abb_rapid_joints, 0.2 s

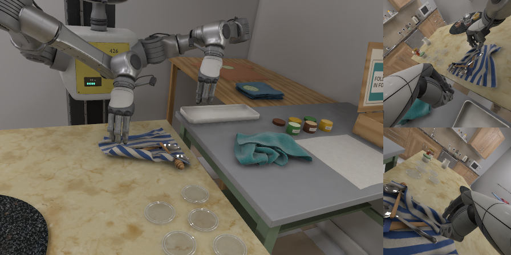R joints 113 41 -103 132 68 -91 143, 559 -45 815, 12 -6 -99, 88 -45 14, 22, tips 15 32 134, 24 69 136, 6 70 135, -11 70 131. L joints 95 88 -74 134 95 -61 36, 530 235 906, -8 5 -100, -82 57 9, 0, tips 18 -47 133, 26 -56 136, 6 -55 134, -11 -55 131. Torso joints 465. Base. Camera 1307 -284 1245, -76 48 -44, 48 87 13
T_ROB_R: MoveAbsJ [113.1,41.0,-102.6,132.2,68.0,-91.5,142.6], vmax, fine, tool0;
T_ROB_R: g_MoveTo 21.7;
T_ROB_R: Set_thumb [15.5,31.8,134.2];
T_ROB_R: Set_index [24.4,69.2,135.7];
T_ROB_R: Set_middle [6.0,70.1,135.1];
T_ROB_R: Set_ring [-11.2,70.0,131.2];
T_ROB_L: MoveAbsJ [94.7,88.3,-73.8,133.8,95.2,-60.9,35.7], vmax, fine, tool0;
T_ROB_L: g_MoveTo 0.0;
T_ROB_L: Set_thumb [18.0,-46.9,132.9];
T_ROB_L: Set_index [26.1,-56.5,136.3];
T_ROB_L: Set_middle [6.0,-54.9,134.3];
T_ROB_L: Set_ring [-11.2,-55.0,131.4];
Set_torso [464.9];
Set_base [0.0,0.0,0.0];

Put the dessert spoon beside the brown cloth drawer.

T_ROB_R: MoveAbsJ [112.4,40.2,-103.0,132.1,67.4,-91.7,143.1], vmax, fine, tool0;
T_ROB_R: Set_thumb [15.3,32.0,134.2];
T_ROB_R: Set_middle [6.0,70.2,135.1];
T_ROB_R: Set_ring [-11.2,70.2,131.1];
T_ROB_L: MoveAbsJ [94.7,88.3,-73.8,133.8,95.2,-61.0,35.6], vmax, fine, tool0;
T_ROB_L: Set_thumb [18.4,-47.6,133.3];
T_ROB_L: Set_index [24.5,-53.7,135.4];
T_ROB_L: Set_middle [6.0,-54.8,134.2];
T_ROB_L: Set_ring [-11.2,-55.1,131.4];
